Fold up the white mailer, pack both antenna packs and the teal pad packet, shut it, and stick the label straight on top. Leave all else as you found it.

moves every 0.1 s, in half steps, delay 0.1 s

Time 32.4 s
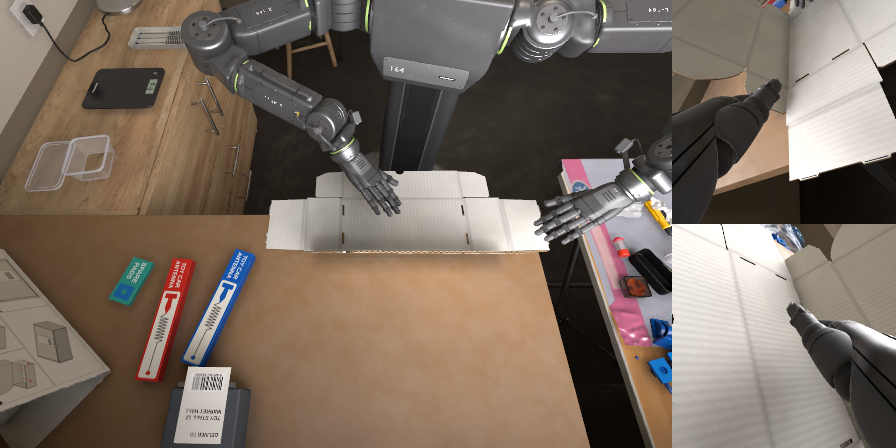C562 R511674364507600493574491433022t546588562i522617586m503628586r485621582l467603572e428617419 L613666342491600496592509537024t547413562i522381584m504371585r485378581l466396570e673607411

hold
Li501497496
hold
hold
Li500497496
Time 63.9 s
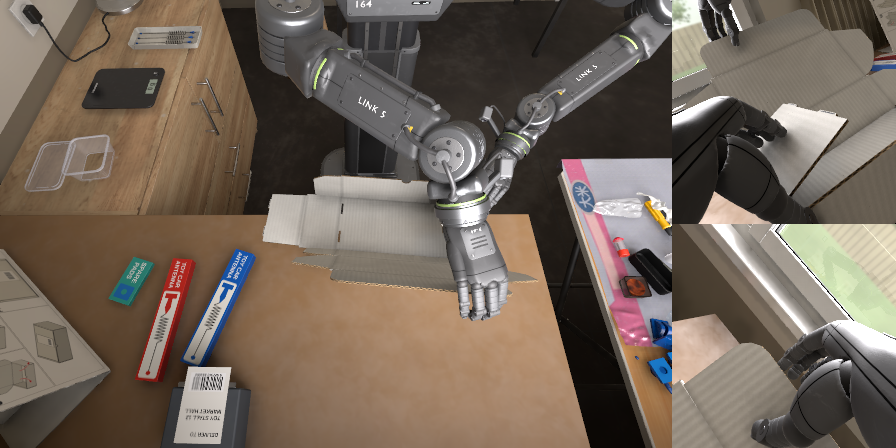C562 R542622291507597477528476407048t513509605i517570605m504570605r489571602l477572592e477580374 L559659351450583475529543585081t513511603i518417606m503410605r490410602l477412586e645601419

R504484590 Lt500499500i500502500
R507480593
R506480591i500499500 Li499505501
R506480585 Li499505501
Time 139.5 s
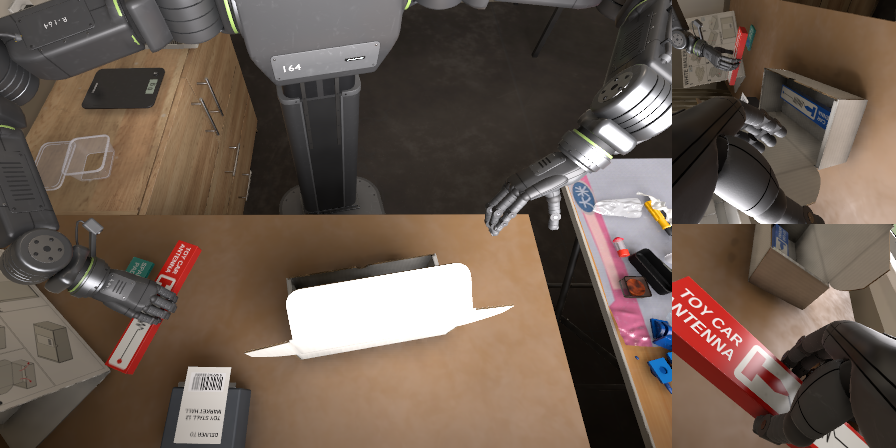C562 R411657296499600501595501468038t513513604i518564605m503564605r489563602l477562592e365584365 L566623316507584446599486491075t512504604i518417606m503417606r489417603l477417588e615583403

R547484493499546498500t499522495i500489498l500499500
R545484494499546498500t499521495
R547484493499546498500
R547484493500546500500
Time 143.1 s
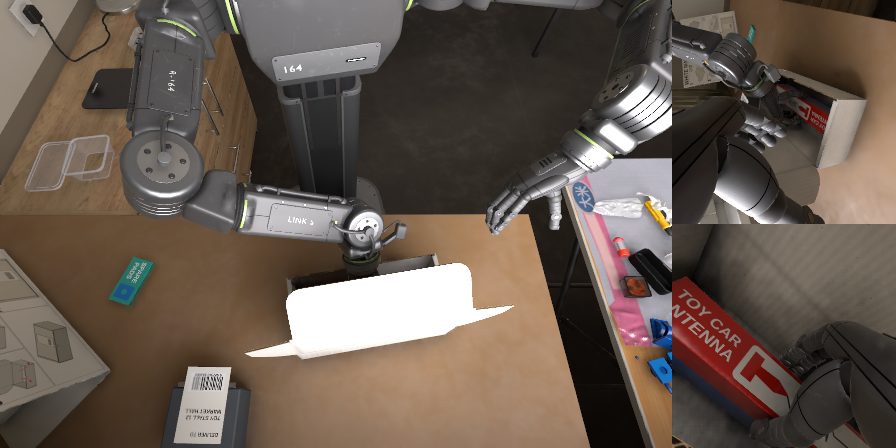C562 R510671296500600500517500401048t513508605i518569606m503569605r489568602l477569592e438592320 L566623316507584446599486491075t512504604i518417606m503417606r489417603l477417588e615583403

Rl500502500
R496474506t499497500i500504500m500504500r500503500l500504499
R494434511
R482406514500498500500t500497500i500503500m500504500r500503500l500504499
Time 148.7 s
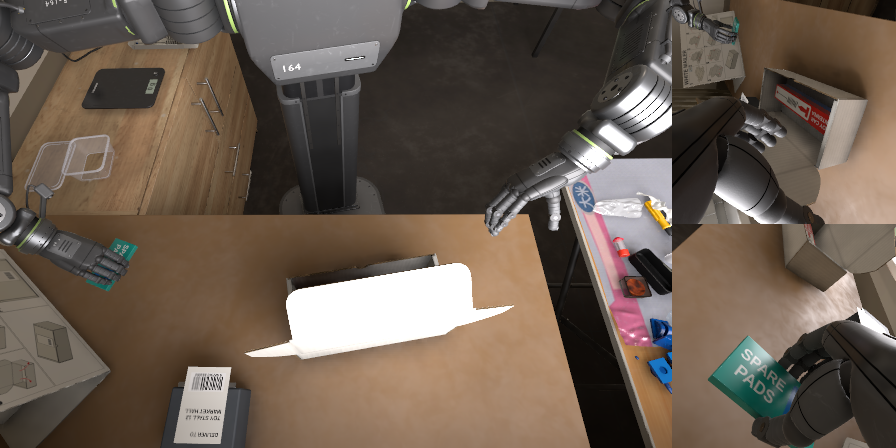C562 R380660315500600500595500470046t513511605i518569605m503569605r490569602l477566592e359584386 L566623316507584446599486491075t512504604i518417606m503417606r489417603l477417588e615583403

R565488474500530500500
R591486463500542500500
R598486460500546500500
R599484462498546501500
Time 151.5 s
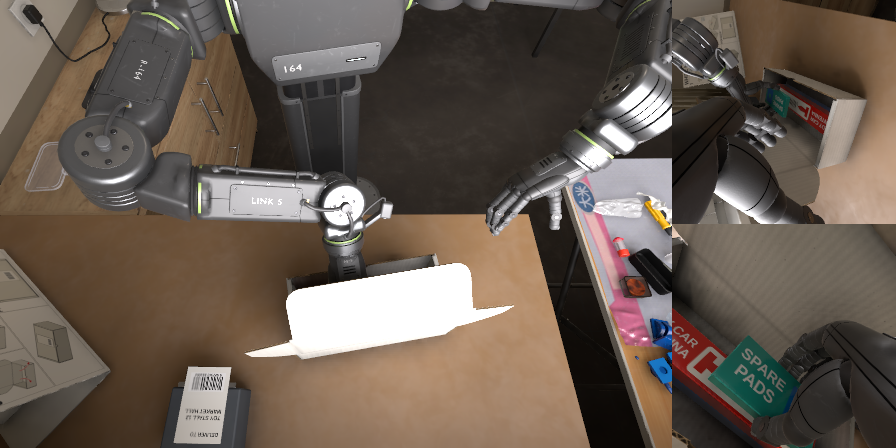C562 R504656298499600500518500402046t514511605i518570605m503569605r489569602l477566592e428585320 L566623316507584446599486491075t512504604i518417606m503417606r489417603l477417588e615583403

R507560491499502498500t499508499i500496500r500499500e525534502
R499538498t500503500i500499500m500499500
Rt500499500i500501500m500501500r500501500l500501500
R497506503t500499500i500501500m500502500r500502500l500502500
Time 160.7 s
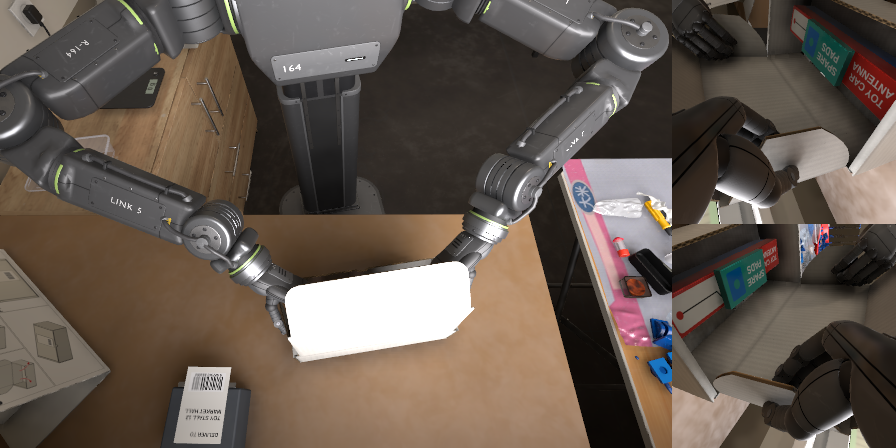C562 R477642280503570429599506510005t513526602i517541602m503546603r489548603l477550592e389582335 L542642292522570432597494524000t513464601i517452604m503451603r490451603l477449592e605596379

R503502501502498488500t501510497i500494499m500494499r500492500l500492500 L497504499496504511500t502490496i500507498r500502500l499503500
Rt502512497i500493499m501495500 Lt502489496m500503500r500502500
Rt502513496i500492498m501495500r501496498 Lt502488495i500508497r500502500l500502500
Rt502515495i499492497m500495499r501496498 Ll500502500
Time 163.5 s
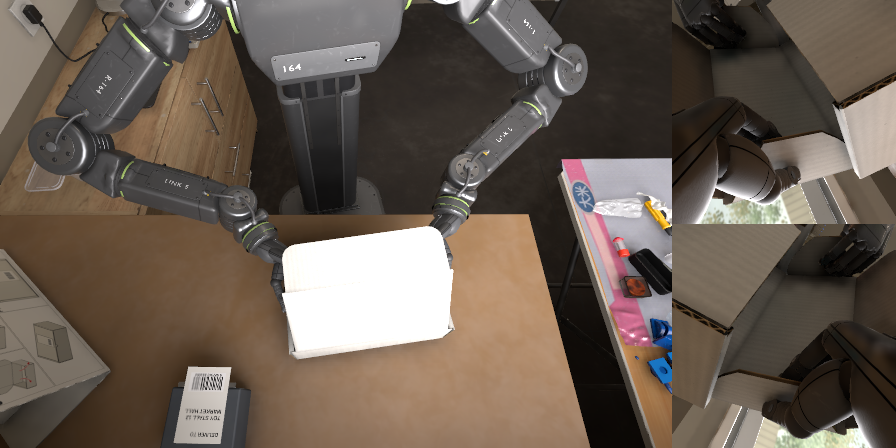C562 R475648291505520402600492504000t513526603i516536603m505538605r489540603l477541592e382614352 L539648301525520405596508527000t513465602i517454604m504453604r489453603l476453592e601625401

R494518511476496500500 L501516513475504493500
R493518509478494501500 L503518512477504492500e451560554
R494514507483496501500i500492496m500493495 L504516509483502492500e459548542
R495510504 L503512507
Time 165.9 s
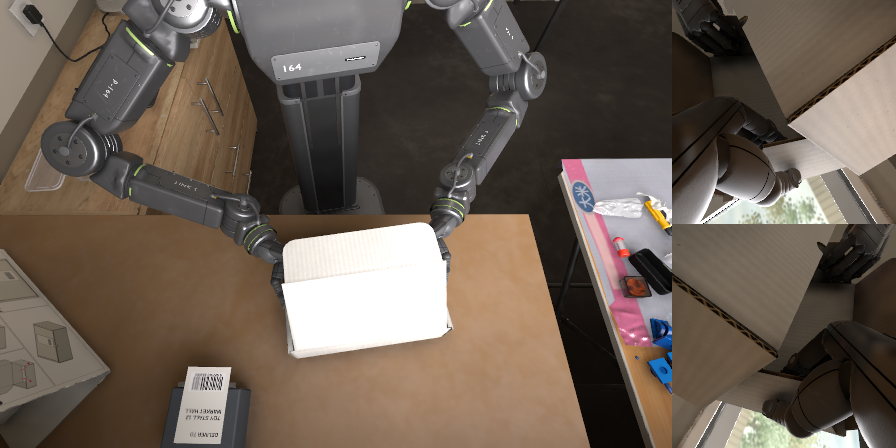C562 R474652293509504400599494509000t513527603i518536603m503538605r489540603l476541592e382619355 L540652303522504403597506522004t512467603i518451605m504450605r489449603l477449593e592638413

L499498503t500507501m500496500r500496499l501495499
Lt500506501i500497501l500496499
L498498505i500498501m500498500r500499500l500498500
L493496535504502498500t501503501
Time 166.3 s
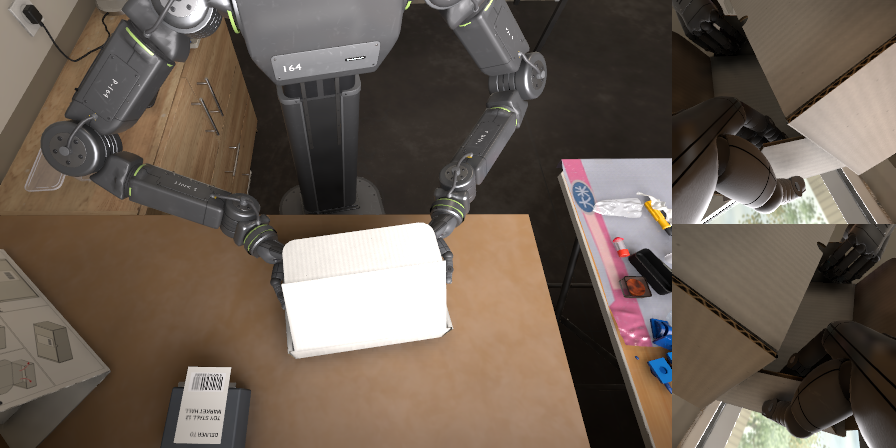C562 R474652293509504400599494509000t513526603i518536603m503538605r489540603l477540592e382619355 L540652303522504403597506522017t512475604i518445605m504445605r489444602l477443591e592638413

L486494578511502495500t501503500i500498500m500498500r500498500l500498500
L492490597517498493500t500503500
L505490593523492492500t500502500
L530488565529486492500t500503500i500497500m500497500r500497500l500497500
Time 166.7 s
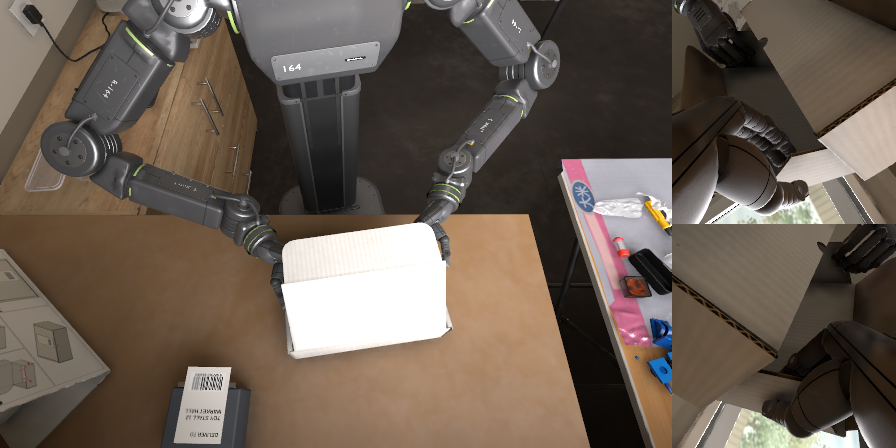C562 R474652293509504400599494509000t513526603i518536603m503538605r489540603l477540592e382619355 L538651313522508403597503522023t513478604i518443605m504443605r489442602l477440592e598631417

L551486537534480492500i500498500r500498500l500498500
L559482511539476494500t500504500i500496500m500496500r500496500l500496500
L556480498540476496500t500502500i500498500m500498500r500498500l500499500
L545478483541478500500t500504500i500496500m500496500r500496500l500496500
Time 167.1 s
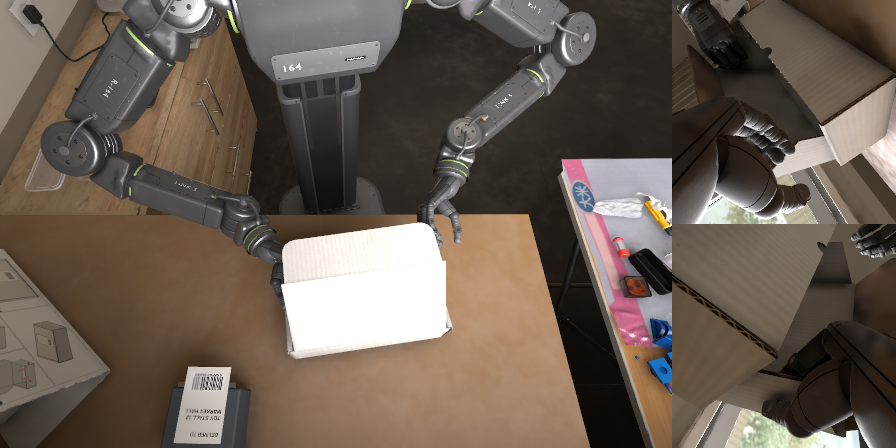C562 R474652293509504400599494509000t513526603i518536603m503538605r489540603l477540592e382619355 L545649321532524408595494532029t513481604i518440605m504440605r489439602l477438592e607618416

Ri498490495r500499500 L534476472543480503500t500502500i500498500m500498500r500499500l500498500
L528472464544480507500t500505500i500495500m500495500r500496500l500495500
L524472459545480509500t500502500i500498500m500498500r500499500l500499500
L521472458543482510500t500505500i500495500m500495500r500495500l500496500
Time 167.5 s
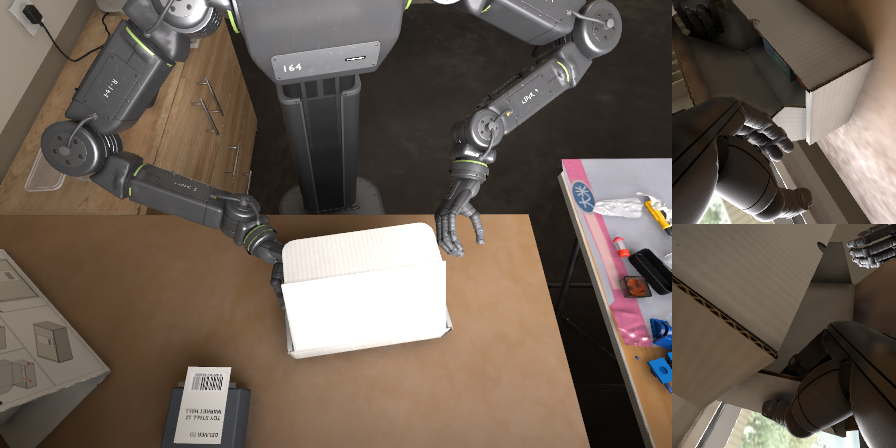C562 R474652293509504400599494508000t513526603i517536603m503538605r489540603l477540592e382619355 L553646317543545422590486541036t512485604i518436605m504436605r489436602l477434592e610610408

L519472459543482510500t500502500i500499500m500499500r500498500l500499500
L516470461542482512500t500505500i500495500m500495500r500495500l500497500
L511468460540480513500t500501500i500499500m500499500r500499500
L504466463539480516500t500505500i500495500m500495500r500495500l500494500
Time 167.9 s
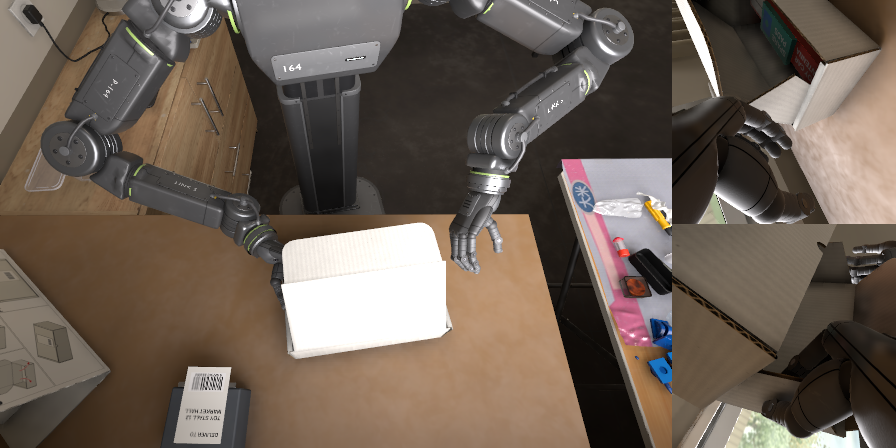C562 R474652293509504400599494508000t513526603i517536603m503538605r489540603l477540592e382619355 L557642310548565441586479547044t512489604i518433605m504432605r489432602l477431592e609608397

L497466467538478516500t500502500i500499500m500499500r500499500l500498500
L489464470534476518500t500505500i500495500m500495500r500495500l500496500e475484426
L483464475532474519500t500501500i500499500m500499500r500499500l500499500e476474430
L473462479528472520500t500505500i500495500m500495500r500495500e478466433
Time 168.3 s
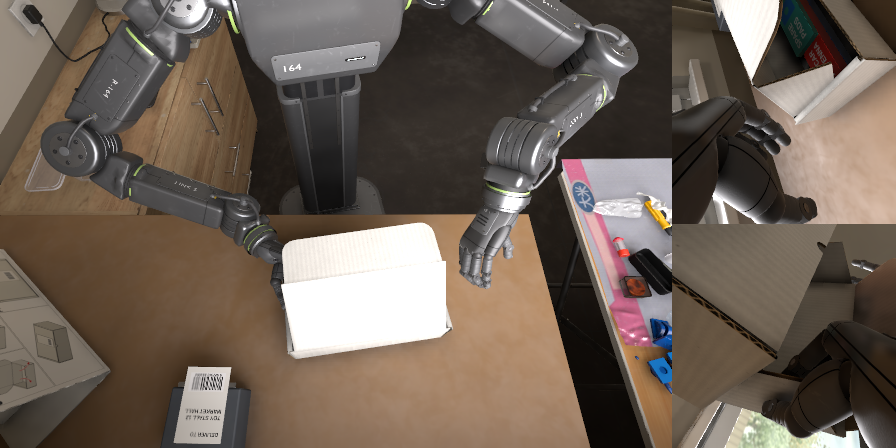C562 R474652293509504400599494508000t513526603i517536603m503538605r489540603l477540592e382619355 L557637305547581464582476552051t512493604i518429605m504429605r489429602l477426592e605607385

Rt505518493i498489494m501491494l499501500 L468460481527470523500t500501500i500499500m500499500r500499500l500499500e478462438
L464458483526468524500t500505500i500496500m500496500r500495500l500496499e480456443
Rl501499500 L461458484526468524500t500501500i500499500m500499500r500499500l500498499e479450446
L459460485524468525500t500505500i500496500m500496500r500496500l500496499e479448450
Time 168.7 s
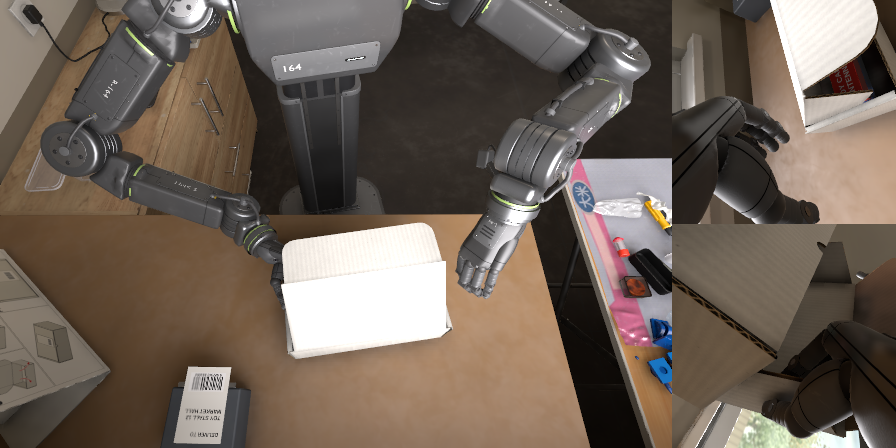C562 R474652293509504400599494508000t513526603i518536603m504538604r489540603l476540592e382619355 L552631302540591486575476562058t512496604i518425606m504425605r489425603l477423591e602601374

L457464486524468525500t500501500i500499500m500499500r500499500l499498499e478446455
L455468491522466525500t500504500i500496500m500496500r500496500l499494498e483452466
L452474495520466526500t500501500i500498500m500498500r500498500l499497499e483458470
L450480500516466528500t500504500i500496500m500496500r501496500l500495498e486464478
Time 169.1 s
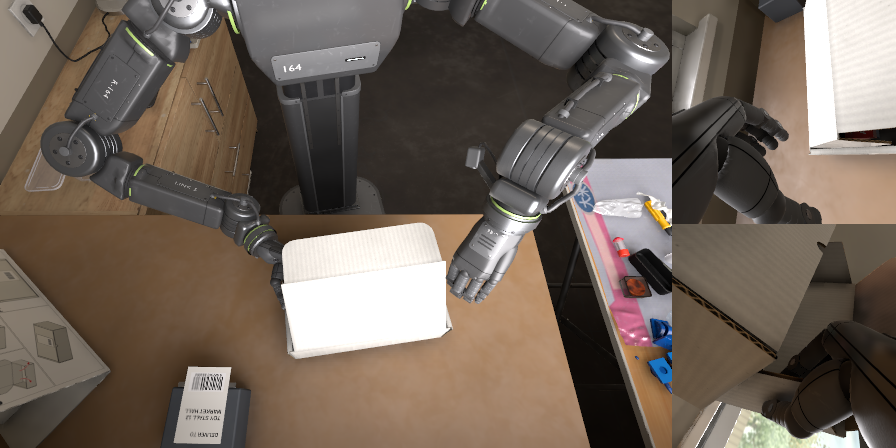C562 R474652293509504400599494508000t513526603i518536603m504537604r489540603l477540592e382619355 L545626300527596506566477572065t512499604i518422606m504422605r489422603l477423591e598592367

L447486503516466526500t500502500i500499500m500499500r501499500l500498499e488474483
L442494507514464527500t500503500i500497500m500497500r500497499l500497499e489474485
L439502511512464528500i500499500e493472490
L437508516510464528500t500502500i500498500m500497500r500497500l500498499e495484493
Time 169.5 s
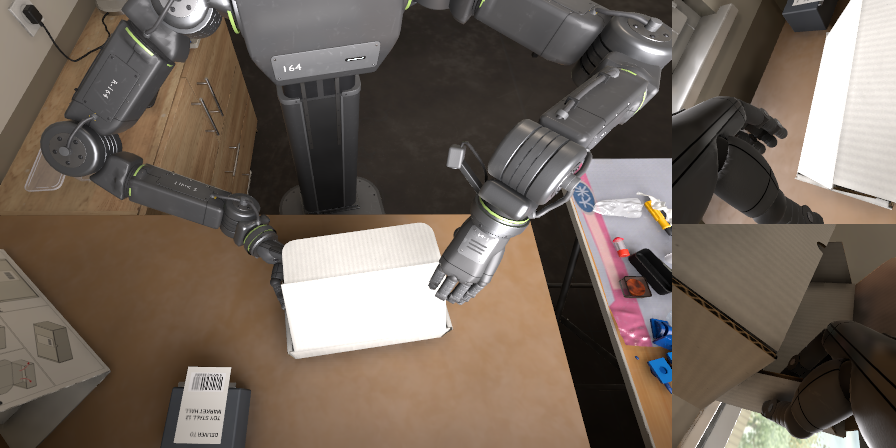C562 R474652293509504400599494509000t513526603i518536603m504537604r489540603l477539592e382619355 L535623300510598520553478582072t512503604i518419606m504419605r490418602l477418589e596586363

L436512519508462529500e496498495
L435514521508462529500t500502500i500498500m500498500r500498500l500498499e493516494
L433516522507462527500e493522494
L435518521507466525500t500502500i500498500m500498500r500498500l499498499e490524491
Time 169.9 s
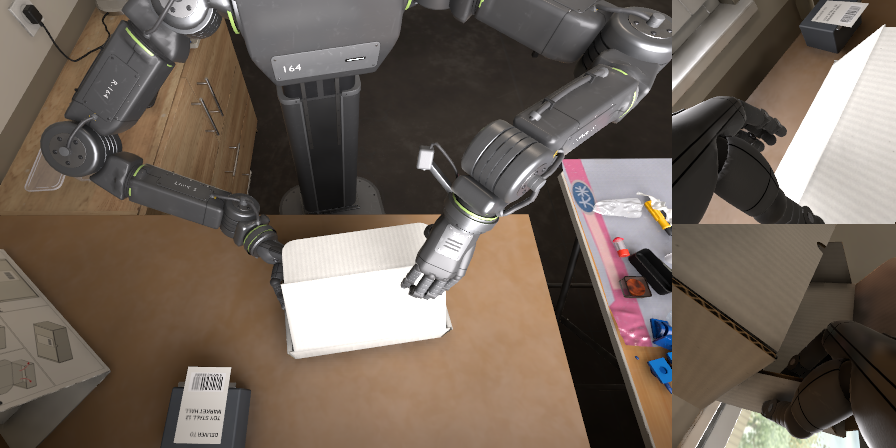C562 R474652293509504400599494509000t513526603i518536603m504537604r489540603l477539592e382619355 L524625303489596525537481591077t512505604i518416606m504416605r490415602l477417588e595585362

L439522520505472522500r500499500
L447528514505480517500l500499499
L455534511503486512500
L459540507
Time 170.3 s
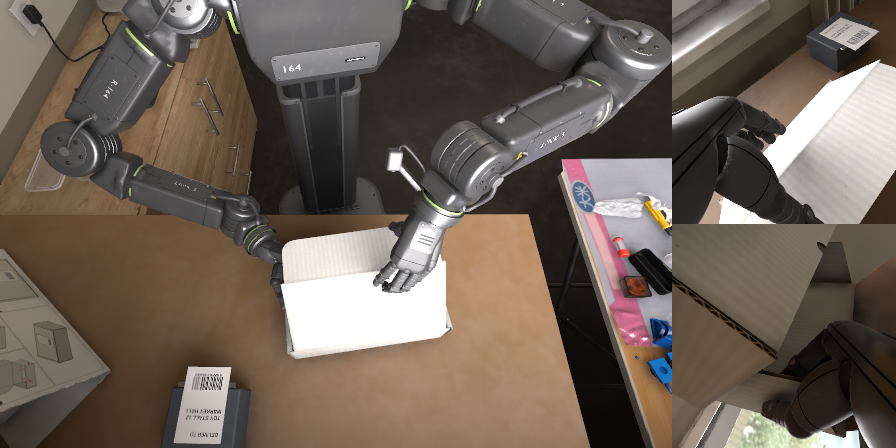C562 R474652293509504400599494509000t513526603i518536603m504537604r489540603l477539592e382619355 L513629306472593525523482596081t512507604i518414605m504414605r489414602l477416588e593589361

L463542505
Ri498488493r501498499l499500500 L474532505
L486518504
hold
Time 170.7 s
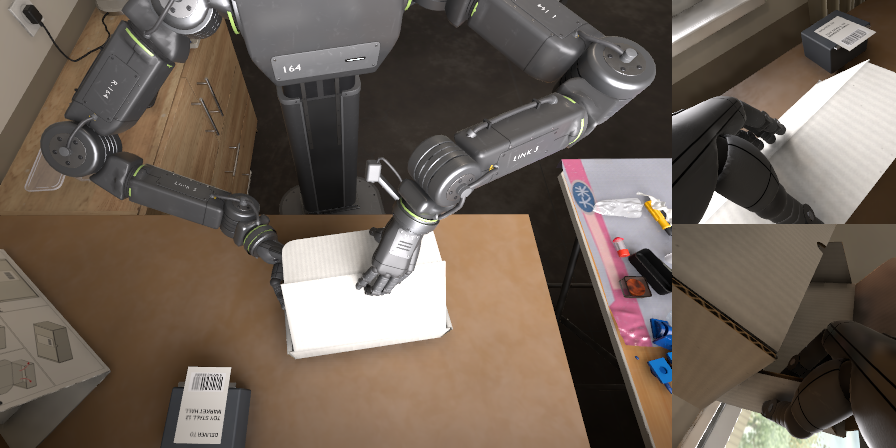C562 R474652293509504400599494509000t513526603i517536603m504537604r489540603l477539592e382619355 L506635307469592524521481596081t512507604i518414605m504414605r489414602l478418589e590593358

Lt501499500
Li499500500
hold
Rt503512497i499493497m500495497r500499500 Li499501500
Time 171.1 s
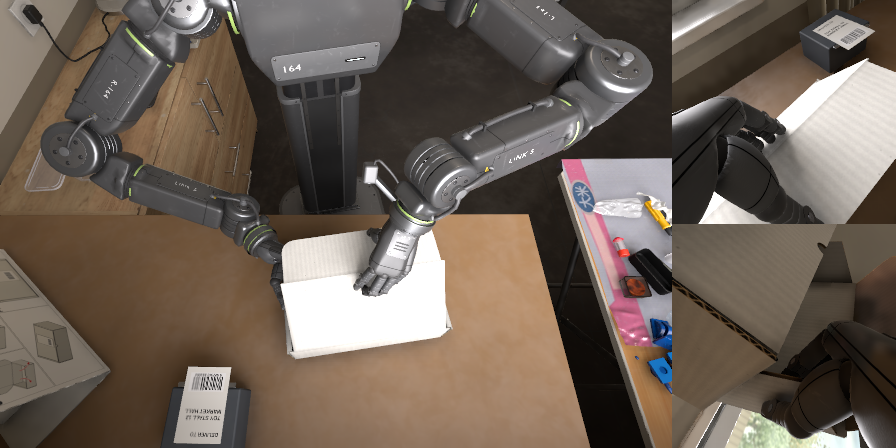C562 R474652293509504400599494509000t513526603i517535603m504537604r490539603l476540592e382619355 L506636307468592524520482596081t513507604i518414605m504414605r489414602l478418589e590594358

Rt501502500i500499500m500499500r500499500
Rt500499500i500501500m500501500r500501500l500501500
Rt500499500i500501500m500502500r500502500l500502500 Lm499501501
Rt500498500i500502500r500503500l500503500 Li500501500
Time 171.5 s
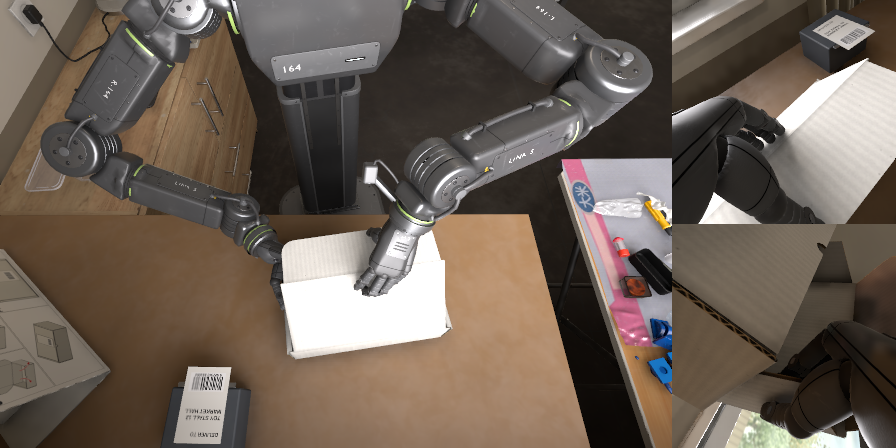C562 R474652293509504400599494508001t513524604i517537603m504538605r489540603l476540592e382619355 L506636307468592524520482596081t513507604i517414605m504414605r489414602l477417589e590594358

Rt500498500i500502500m500502500r500503500l500503500
Rt500498500i500503500m500502500r500503500l500503500 Lt500499500
Rt500500499i500502500 Lm500501500
Rt500498500i500511501m500510500r500508499l500507500 Lt500498500
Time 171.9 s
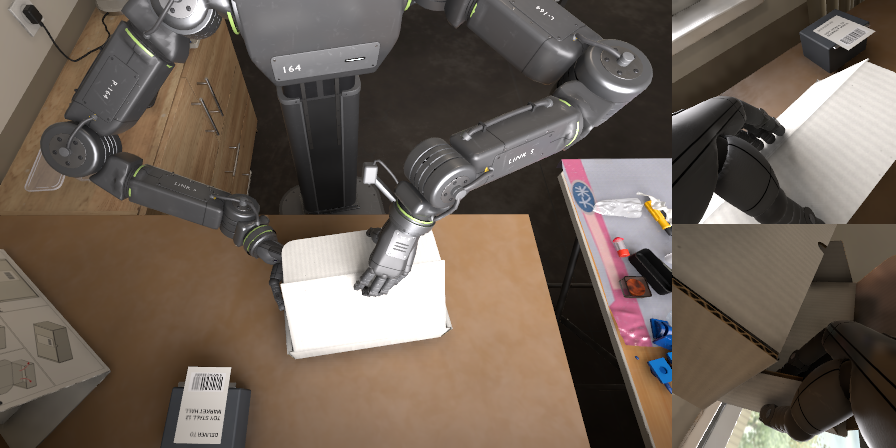C562 R474652293509504400599494508006t513522604i517539603m504541604r489543603l477544592e382619355 L506636307468592524520482596080t513507604i517415605m503414606r489414602l477417588e590594358

Ri500514502m500511500r500512499l500513500
Rt500499501i500513502m499512501r500511500l500511500 Li501500500
Rt500501501i500507501r500507500l500508500 Lt500497500
Rt500503500i500503500r500502500 Ll499498499
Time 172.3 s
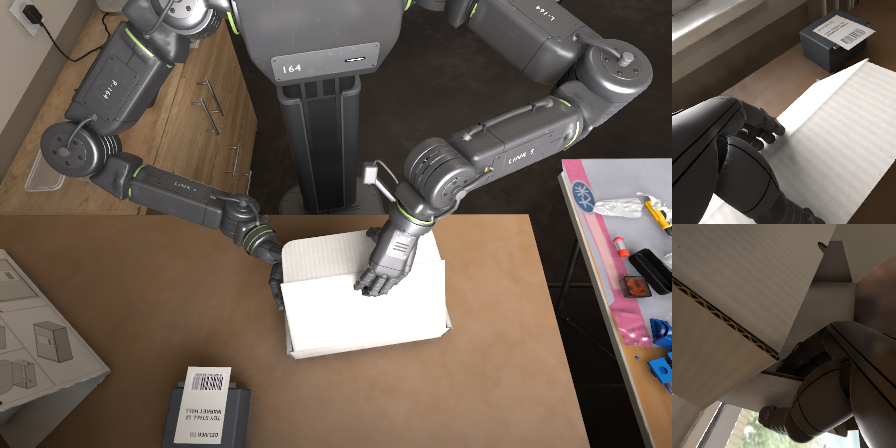C562 R474652293509504400599494508020t513521604i517553605m504553605r489555603l477556592e382619355 L506636307468592524520482596080t513506604i518414605m503414605r489414602l477417588e590594358

Rt500502500
R495498519501500502500i500501500m500502500r500501500l500501500
R484496559505500507500i500501500 Lt500498501
R470492591511502510500t500498500i500502500m500502500r500502500l500502500
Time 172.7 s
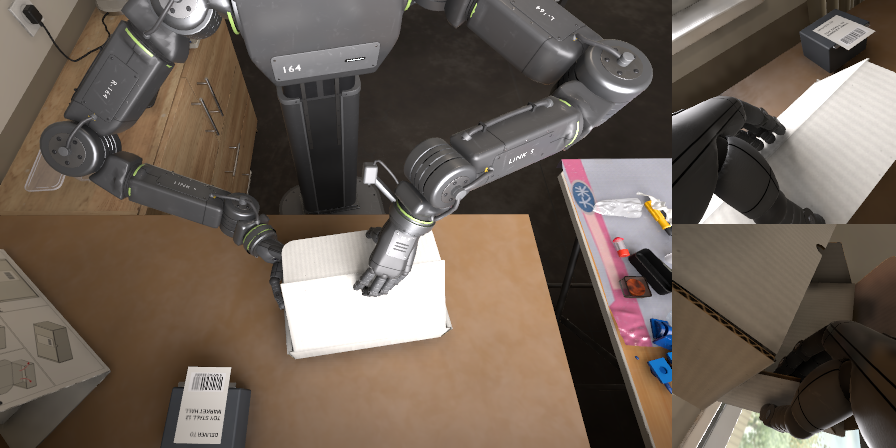C562 R473652294509504400599494508020t513523604i517555605m503556605r489556603l477558592e382619355 L506636307468592524520482596078t513504604i518414605m503414605r489414602l477416588e590594358

R459488596516506513500i500502500
R447488575522512515500t500496500i500504500m500503500r500503500l500504500
R439486539525520518500m500503500l500503500 Lm500502500
R435486506529524518500t500496500i500504500m500504500r500504500l500504500
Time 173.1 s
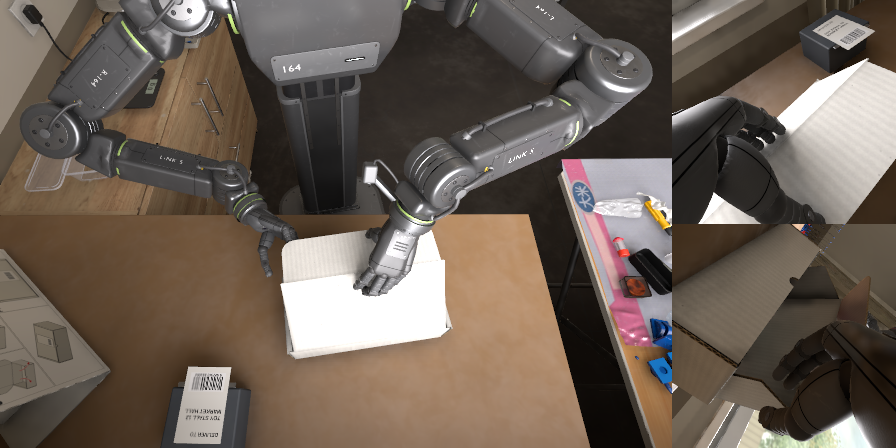C562 R466650309504515401600501504026t512520604i518559605m503558605r489559603l477561592e374614362 L506636307468592524520482596077t513503604i518414605m503414605r489414602l477416588e590594358

R441484484536522517500i500503500m500503500
R452484469539520514500t500496500i500504500m500504500r500504500l500504500
R467486458543516510500t500496500i500504500m500504500r500504500l500504500
R477486447545512509500t500496500m500504500r500504500 Lt499499500
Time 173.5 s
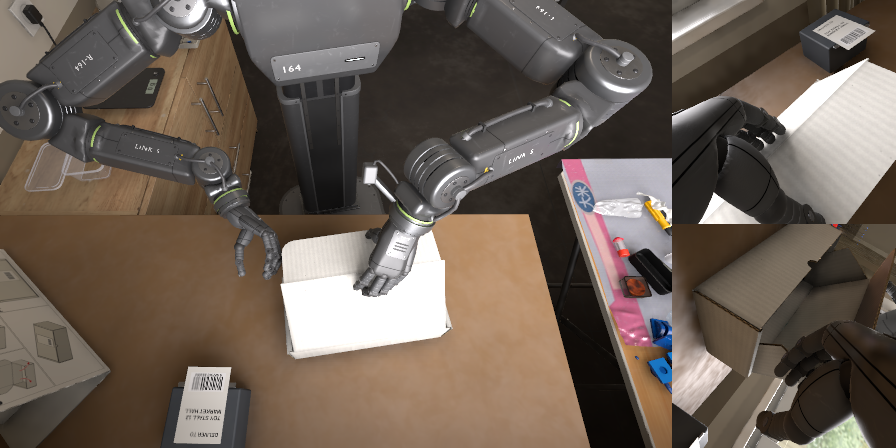C562 R456649306489534407599511492035t512516604i518563605m503563605r489563603l477565592e370605363 L506636307468592524520482596077t513503604i518414605m503414605r489414602l477416588e590594358

R484486442546510506500t500496500i500504500m500504500r500504500l500504500e511456460
R487486438548510505500t500496500m500503500r500503500e514460457
R489486439547510504500t500495500i500505500m500504500r500505500l500504500e520464455
R494488440547508504500i500503500r500503500
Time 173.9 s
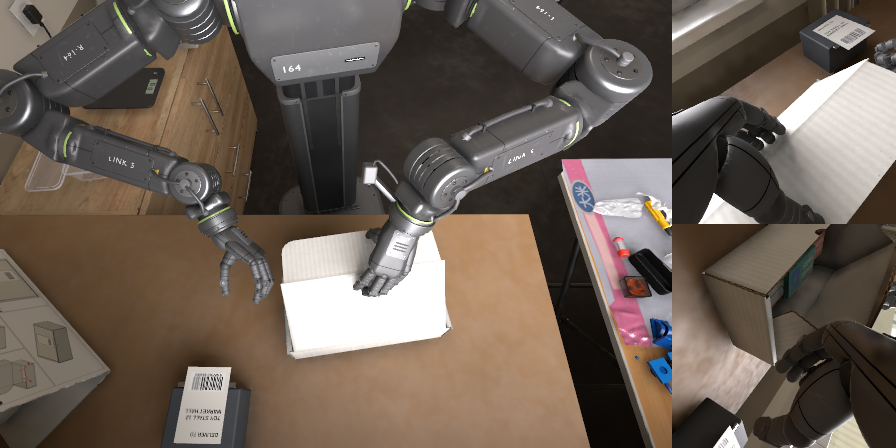C562 R452648295481557420598518490044t512511604i518567605m503567605r489568603l477570592e370598358 L506636307469592524520482596077t513503604i518414605m503414605r489414602l477416588e590594358

R499490442548508501500t500495500i500505500m500505500r500505500l501502500
R508492442548506499500t500497500i500503500r500503500l500503500 Lm501502501
R516492445547502497500t500496500i500504500m500505500r500504500l500504499
R525492448545500494500i500503500m500503500l500503499
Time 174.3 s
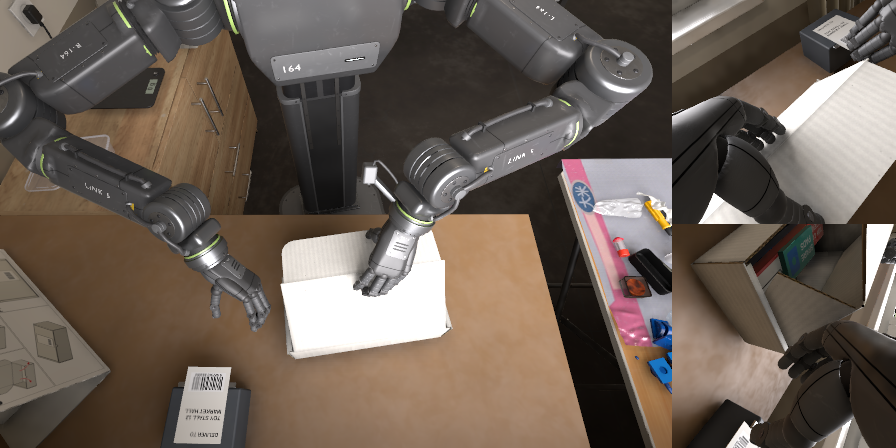C562 R452647285478576439597521491054t512506604i518572605m503573605r489573603l477574592e375593350 L506636307469592524520482596077t513503604i518414605m504414605r489414602l477416588e590593358

R535494450546498491500t500497500i500503500m500503500r500503500l500503499 Lt500499500
R543498453545496489500t500497500i500503500m500503500r500503500 Lm500502500
R551500456546494485500t500497500l499504498
R558502458545494483500t500497500i500503500m500503500r500503500l500503499
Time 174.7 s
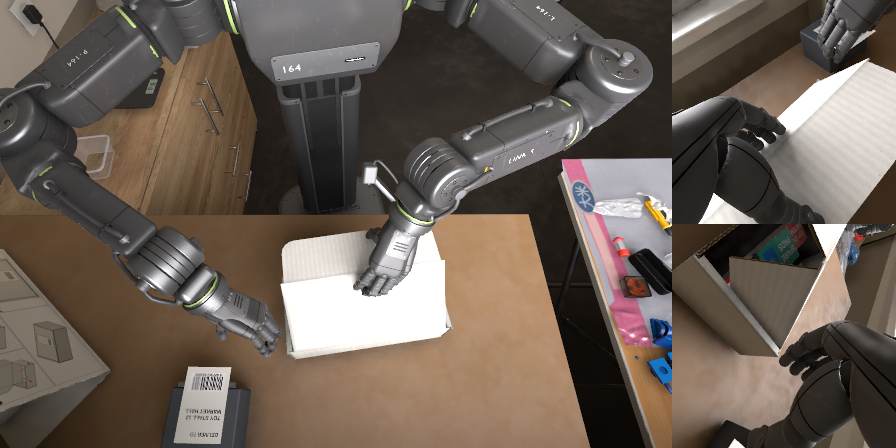C562 R457647277482591462598518498061t512503604i518576605m503577605r489577603l477577591e384592340 L506636307469592524520482596077t513503604i518414605m504414605r489414602l477416588e590593358

R562502458544492481500
R563504460542492482500t500497500i500503500m500502500r500503499l500504498
R566504461540492483500
R568508466539494483500t500497500i500502500m500502500r500503500l499503499
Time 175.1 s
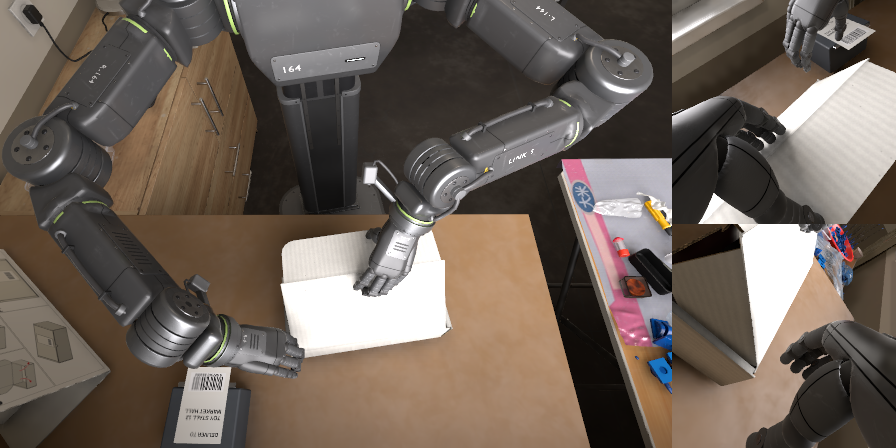C562 R468649270493599487600508506067t512499604i518579605m503579605r489580602l477579590e399595330 L506636307469592524520482596077t513503604i518414605m504414605r489414602l477416588e590593358

R577518476533494486500r500502500l499503499 Lm499502500
R585528490526496489500t500498500i500502500m500503500r500502500l499503499
R596538505517498493500m500502500l500502499
R604548519t500499500i500502500m500502500r500501500l500502499e601520491 Lm500501501
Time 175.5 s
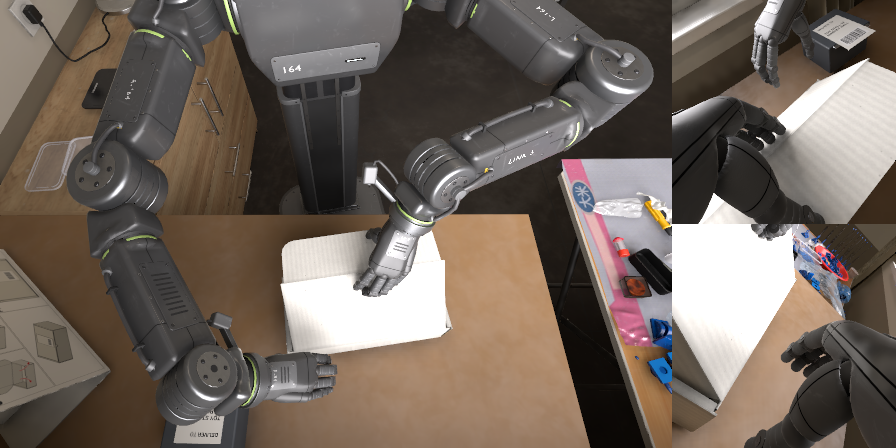C562 R481652266502600506599497511072t512497604i518582605m503582606r489582602l477582589e419599323 L506636307469592524520482596077t513503604i518414605m503414605r489414602l477416588e590593358

R610556529502500499500r500501500
R600552529500500500500 L499500503
R566534522
hold
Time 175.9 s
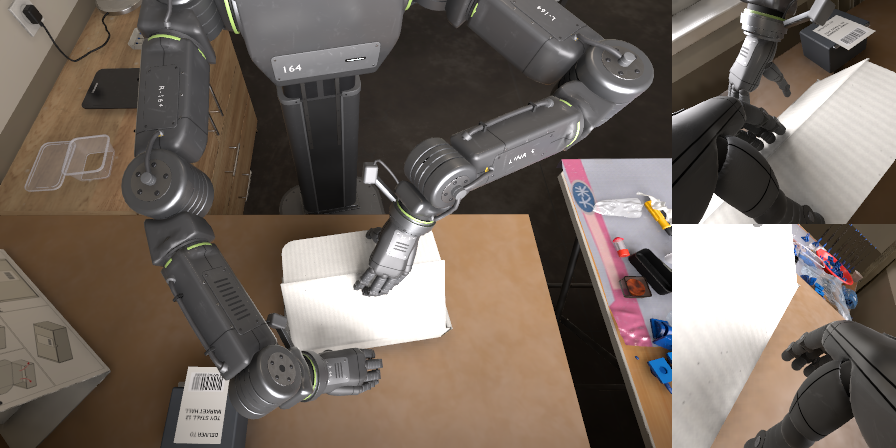C562 R499661270503600510599496511075t512496604i518583605m503583606r489583602l477583589e435603322 L506636307468592524520482596077t513503604i518414605m503414606r489414602l477416588e590593358

hold
Li499500500
hold
hold
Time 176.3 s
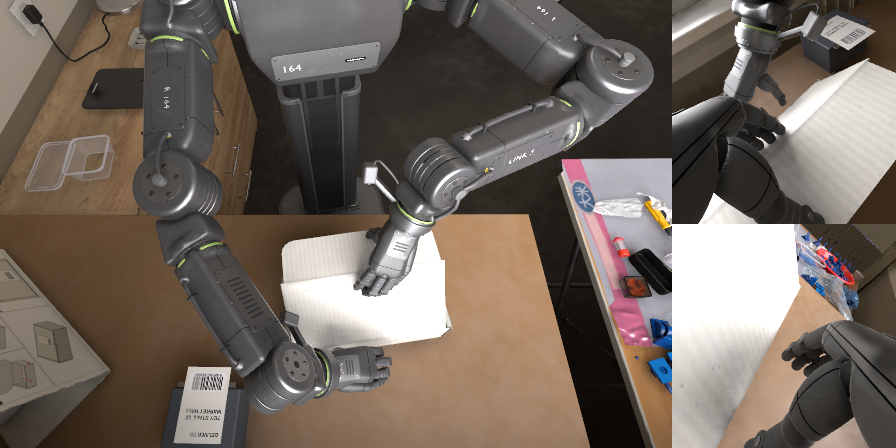C562 R501662271503600509599496511075t512496604i518583605m503583606r489583602l477583589e438604323 L506636307468592524520482596077t513503604i517414605m503414606r489414602l477416588e590593358

Lm500502500
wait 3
R500502511 L499504503491500499500t500499501i500501501m499503500r500501500
R504504515 L499506503480502500500t500498501i500502500m499504500r500502500l499500500
R507506521 L499508503471502499500l499500500
R507506521 L499510503467502499500t500499501i500502500m500501500r500502500l500501500
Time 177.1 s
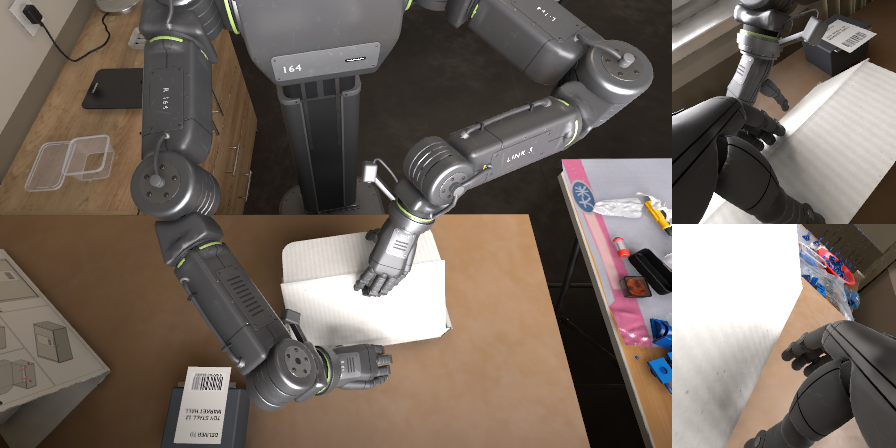C562 R502663272503600509599496511075t512496604i518583605m503583606r489583602l477583589e437604323 L506637307469593518521488597075t513503605i517416605m503416605r490415602l476417588e590594359

R507508521 L499510503467502499500m500501500r500501500
R509508520 L499510503467502499500t499500500i500501500m501501500r500501500
L499510503467502499500t499495501i500504501m501502500
L498510501465502500500t499487501i500508501m500504500r500502500l499498499
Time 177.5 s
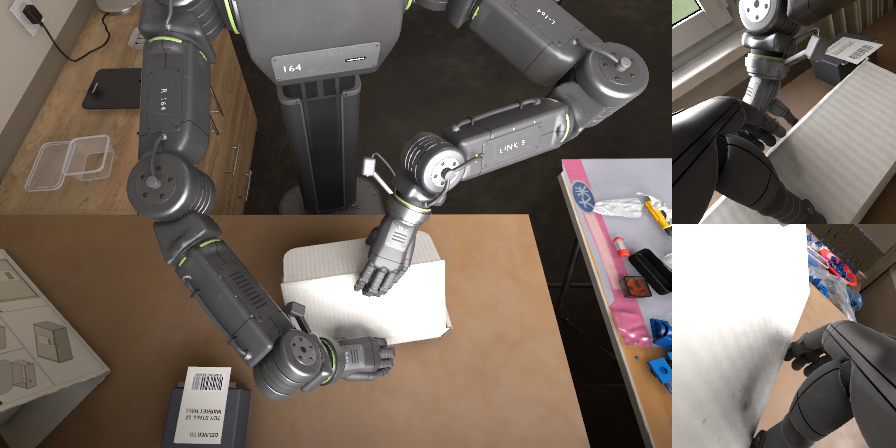C562 R504664275503600509599496511075t512496604i518583605m503583606r489583602l477583589e435606323 L506638306469595501522506597074t514504605i517417605m503418605r490417602l477420590e593597362

L500510500464504498500t500477500i500512501m500506500e508526518
L499510498462506499500t500474500i500512501m500506500r500506500l500502501e509528520
L501510497462506499500t499487500i500506501m500502500
L501510497463506501500t499497499i500505500m500502500r500507500l500504502
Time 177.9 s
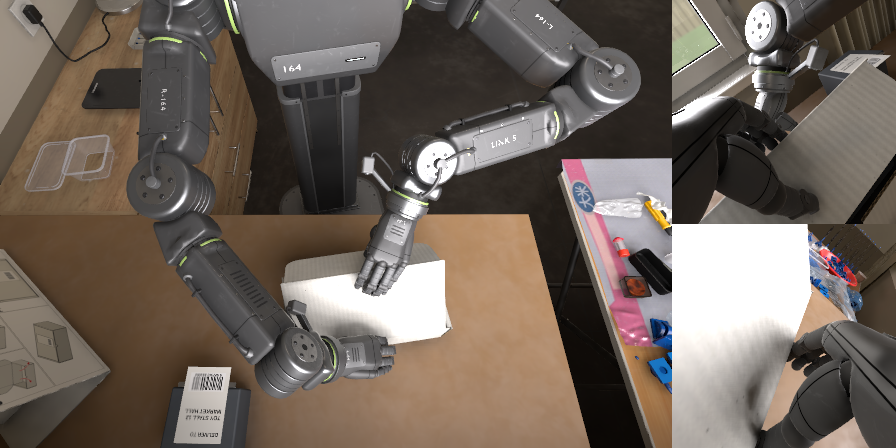C562 R504664275503600509599496511074t512496604i517583605m503583606r489583602l477583589e435606323 L506640305470594482525526593050t515487606i517425606m503424605r490421602l477421590e594602365

Ri501500500 L502510495463508501500t498506499i500501499m500499500
L501512493463508501500t498505499
L501512493465510500500t497500499i500501499m500502500r500498500
L503510492466510502500t496506499i500498500m500501500r500499500l500499500
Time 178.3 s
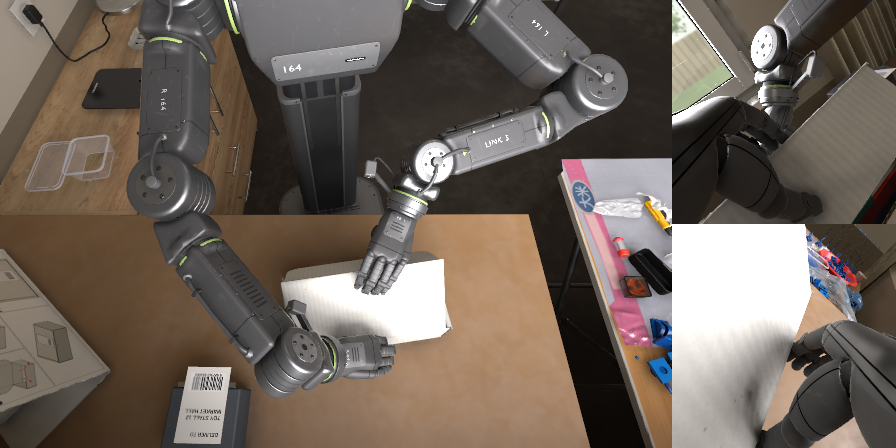C562 R504664275503600509599496510074t512496604i517583605m503583606r489583602l477583589e435606323 L506641304468588465528544585055t516493605i517427606m503424605r490426602l477425592e596608370

L503510492466510502500t496499499i500501500m500502500
L503510492468510501500t495504499i500498500m500500501
L502508495476506500500m500500501
Ri502500500 Lt494502500m500499500
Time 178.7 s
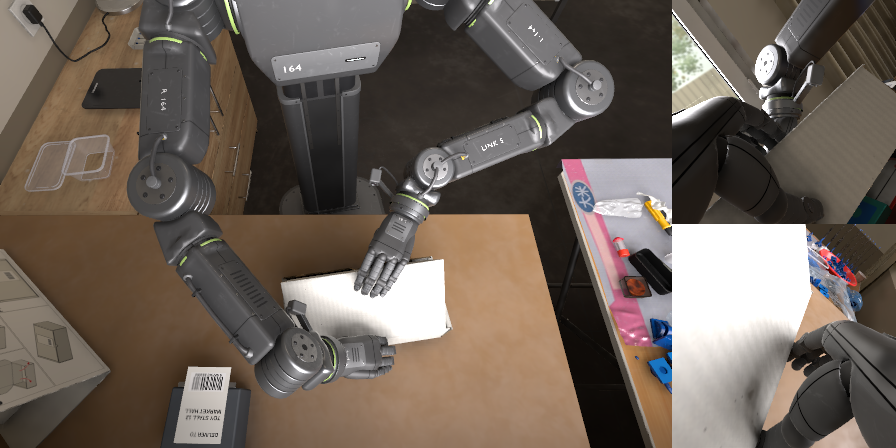C562 R504664275503600509599496510074t512496604i517583605m503583606r489583602l477583589e435606323 L506642302465580451533559574058t516496604i517426606m503425606r490425602l477424591e596614375

Lt493501500m500500499
hold
Lt493499500
L502500499
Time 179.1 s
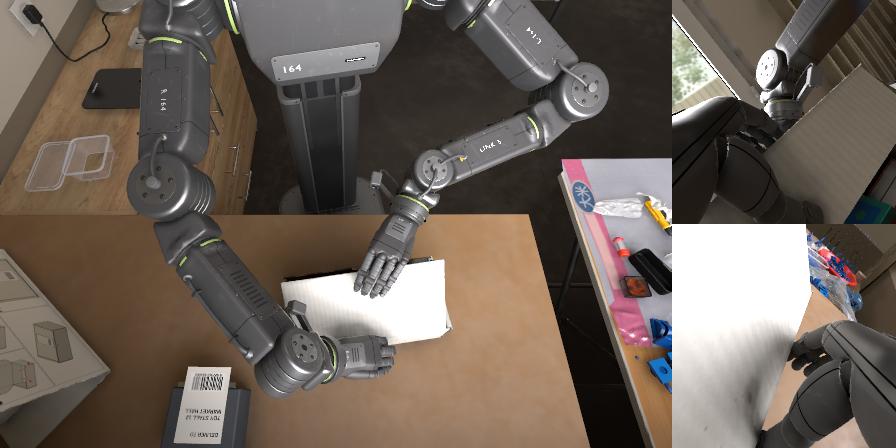C562 R504664275503600509599496510075t512496604i517583605m503583606r489583602l477583589e435606323 L506643302465579449533561572061t514498604i517425605m503425605r490425602l477424591e596616376

Lt493498499
hold
L499504503494502501500t498499500m500501500r500501500
L499514509487506501500t500493501i500504500m500502500
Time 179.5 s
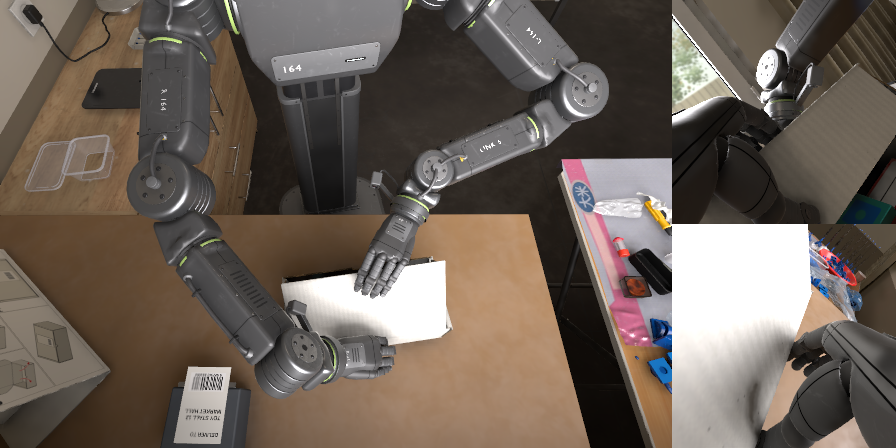C562 R504664275503600509599496510075t512496604i517583605m503583606r489583602l477583589e435606323 L507643302465578449533562572060t512497604i517425605m503425605r490425602l477424591e596616376

L498522516484510503500t501487500i500507500m500505500r500502500l500501500
L497524519484512503500t501478499i500511500m500506500r500506500l500505501e499530533
L498526520487512501500t502466494i500519499m500509499l500506500e498524527
L497524519492510497500t501467492i500521498m500508499e502514519
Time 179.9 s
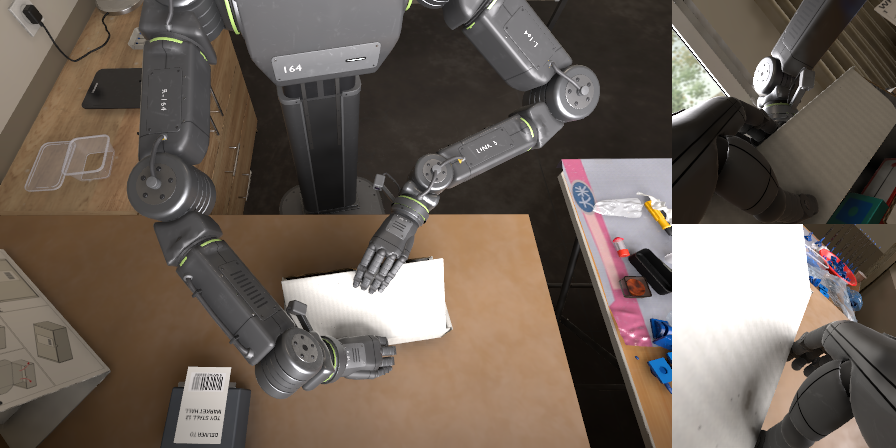C562 R504664275503600509599496510074t512496604i518583605m503583606r489583602l477583589e435606323 L506646304461574444536568565046t515487605i517426606m503430605r490429602l478429593e596620381

L497524519494510496500t500480494m500507499r500502500e501510513
L498522516497508497500t497494498i500517497m500508499r500507500l499505499e500508511
L497522514t498500500i500508500m500503500r500503500l500503500e498510512
L499522513499504498500t499502501i500497500m500497500r500498500l500499501e497512512
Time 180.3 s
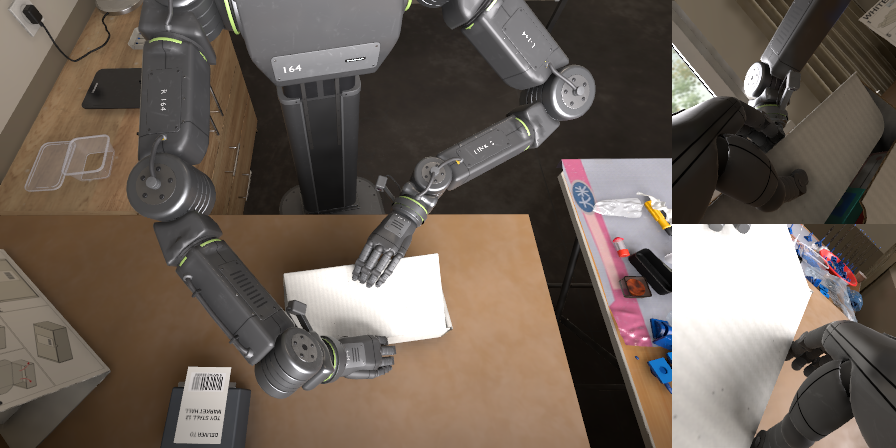C562 R504664275503600509599496511075t512496604i519583605m503583606r489583602l477583589e435606323 L506649307459572444540569561024t517472602i517434605m503438604r490435602l477434592e597622384

L499520513506502498500t499499500i500497500m500497500r500496500l501498501
L501518513517494495500t499500500i500498500m500497500r500496500l500498500
L500516511528488494500t498500500m501500500r500499500
Ri499500500 L500516511534486494500t497500500i501500500m501500500r500498500l500498500
